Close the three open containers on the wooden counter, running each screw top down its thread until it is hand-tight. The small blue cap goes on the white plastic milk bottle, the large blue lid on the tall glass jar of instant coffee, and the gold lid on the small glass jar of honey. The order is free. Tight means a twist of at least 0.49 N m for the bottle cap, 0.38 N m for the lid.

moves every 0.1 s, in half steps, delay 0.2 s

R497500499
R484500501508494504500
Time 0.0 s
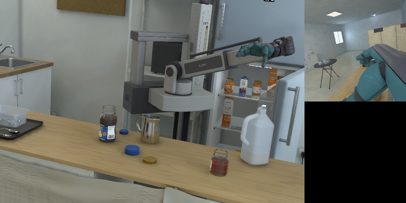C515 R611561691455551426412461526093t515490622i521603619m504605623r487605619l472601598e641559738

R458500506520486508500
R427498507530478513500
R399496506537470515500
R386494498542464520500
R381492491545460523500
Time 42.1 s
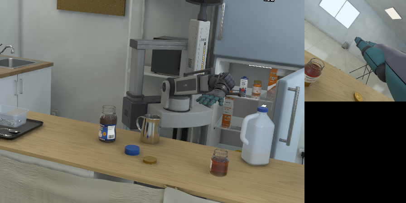C515 R569622663479586454459449424027t556604574i527641591m504651596r483641593l460621581e580601731

R391532509509494497500
R391532507515492493500
R391532507518492492500
R389532507518494492500
R391532509519494494500
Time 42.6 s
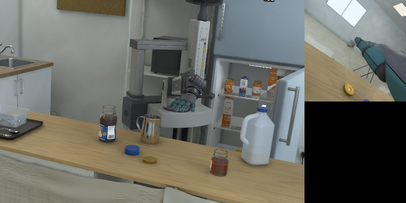C515 R541631665485590459464456418027t556604574i527641591m504651596r483641593l460621581e553606734

R391532509515492495500
R391532509511492496500
R391530509509492497500
R399526508506494500500
R412520508503494501500
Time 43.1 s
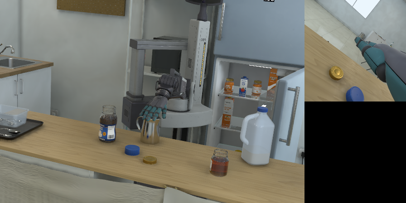C515 R512640667493595471468470410027t556604574i527641591m504651596r483641593l460621581e526607731

R430516506
R451510504502498499500
R475506502
R494502500
hold
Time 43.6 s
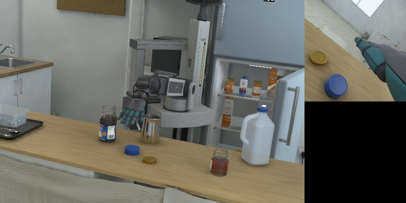C515 R491645669495596474473474408027t556604574i527641591m504651596r483641593l460621581e506609731

hold
R501500497
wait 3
Rt503498501i499498502
Rt518481511i499491510m501494506r500494507
Rt520454529i498479519m501480517r502459524l501483514
Rt500427542i498471522m502469522r505414514l510446521
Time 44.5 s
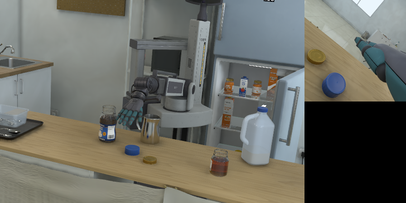C515 R490645669495596474472474407027t557603575i527641592m504651596r483641593l460621581e505609731

Rt458413538i498472517m501462519r508405484l518422501
Rt446429522r507432463l518432479
Rt454459505i499491504l518466473
Rt477481497l510491483
R503500497t490491497i500499501r500499497
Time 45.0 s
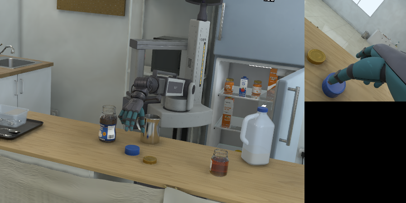C515 R490645669495597474472474407084t540509625i524606617m506610622r490539594l472542590e505610731

R503506495504498501500t496499498i500497502m500495501r500499497l502499495
R503516489511498503500t498503499i500496502m500494501
R502530480517498501500m500494500
R504542473524496496500t500503500i500496502m500496500r500500499
R503552472525496494500t500504500i500496501m500496500
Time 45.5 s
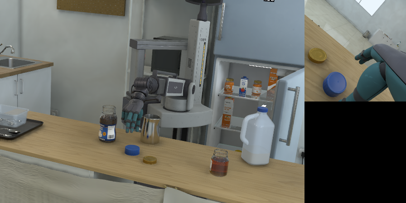C515 R490646668494597478473477406093t515493622i524601620m506602623r491531579l481533571e505610729

R503554476523496492500t500510501i500495501m500496500r500500498l501499499
R501554485517498494500t499500500i500499500m501499500r500500499l501500500
R502552493511500496500t500501500m501499500
R501544497506500500500t500498499i500501500r500500501
R500530500
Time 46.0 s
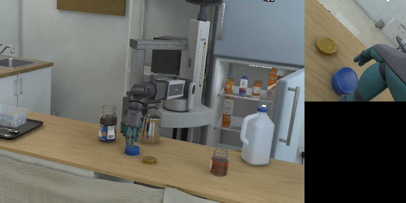C515 R491659663499600497476497403080t515501623i524595621m506596623r491531577l481532570e503614716

R500516500
hold
hold
R501500497
hold
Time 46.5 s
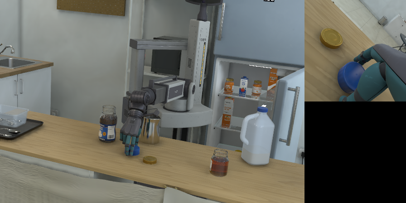C515 R491666663499600499476499403082t515499622i524596621m507596623r491531578l482532571e503619715

R501500497501500497500t500503500i500497501m500497500
Rt500505500i500496501m500496500
R499500498t500505500i500495501m500496500
Rt500504500i500495501m500495500
Rt500504500i500496501m500495500
Ri500495500m500495500
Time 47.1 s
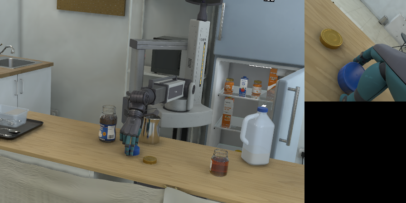C515 R491666663500600500476500403075t515503622i524592622m507593623r491531578l482532571e502619714

Rt500503500i500496500m500495500
Rt500503500i500496500m500495500
Rt500503500i500494500m500495500
Rt500499500i500494500m500495500
Rt500502500i500499500m500499499r500500499
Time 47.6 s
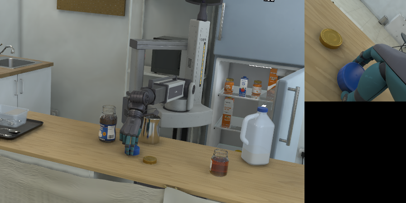C515 R491666663500600500476500403063t515507622i524585623m507585623r491531578l482532571e502619714

Rt500509499i500498500m500497499r500499497l501500498
R502496499t500516499i499496500m500495499r500499496l502499496
R502492499t500516498i499493500m500492499r500499496
R490470495498498501500t500516498i499490500m499489499r500499496l502499496
R472438486494492502500r500499496l501499496
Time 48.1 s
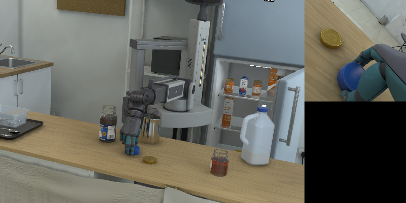C515 R491666663500600500476500403060t516509622i524584623m507584623r491531576l482532569e502619714

R455416479480484504500r500499496l501499496
R444414476464480506500r500499496l501500496
R437418481449478506500r500499496l501500496
R434420486443476506500r500499496
R431420495451476504500r500499496l500500497
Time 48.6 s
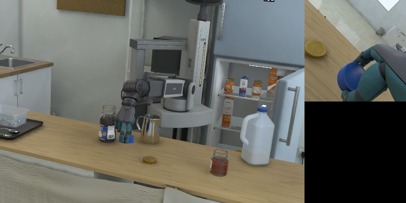C515 R482650659499599487485487402059t515509622i524583623m506583623r492529571l483530562e493610716

R430416504468474500500r500500496
R436416517487470500500
R444418535500468500500
R458424550522470503500r500500497l501500499
R469432559547472510500
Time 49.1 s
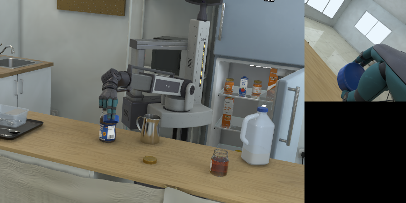C515 R465628658505589455508455411059t515509622i524583623m506583623r492528566l483531558e471602724

R477444564559474514500
R483458569556476515500
R489480563540480512500
R496504546523486507500
R500516525511492503500
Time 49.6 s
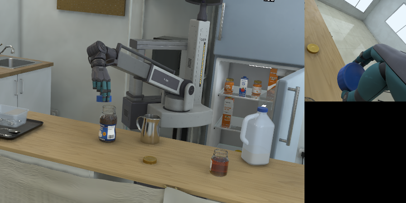C515 R456613675503599490533489406059t515509622i524583623m506583623r492528564l483531556e456576722

R501510510
hold
hold
hold
hold
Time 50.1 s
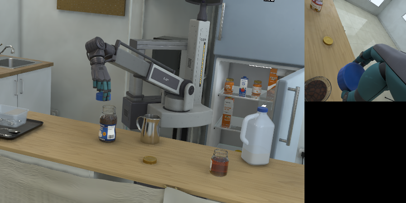C515 R455614682500600501540500408059t515509622i524583623m506583623r492528564l483531556e455574723

hold
R504500499
hold
Rt499516498m501490499
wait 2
R509502514
R516506530499500503500
R524510547
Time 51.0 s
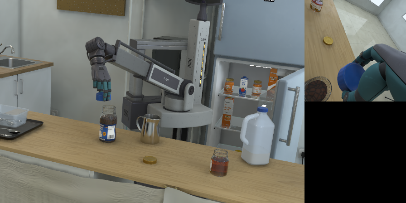C515 R455614682500600501540501408059t514509622i524583623m507583623r492528564l483531556e455574723

R526514554
R524530547t501517497
R516546530
R509542514
R503530503500498500500
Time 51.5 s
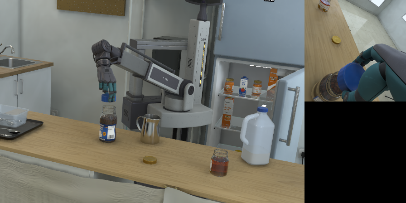C515 R460619694499600500540500408059t514510622i524583623m507583623r492528564l483531556e460578734

R502524499
R502524499
R502522499t502516498m499490498
R501520497
R501512497
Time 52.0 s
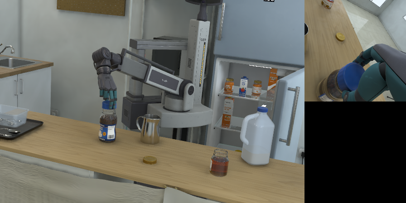C515 R461627695499600500540500409059t515510622i524583623m507583623r492528564l483531556e461586737

hold
hold
R504500499t500521497i499489500m500488498r500501499l500500502
R504506499t502534492i499482499m500482496
R502510499t503542488i498477498m499477494
R502514499t503542487
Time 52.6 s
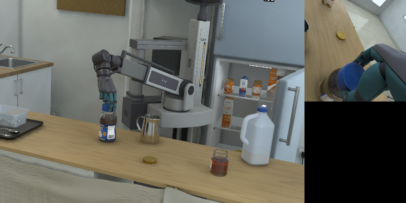C515 R461630695499600500540500409058t516509622i524582623m506583623r492529564l483531557e462588737

R501516497t503542487i498477497m499477494l501500500
R501516497r499500498
R499516498502504499500
R500516500502516499500
R501516497502532499500
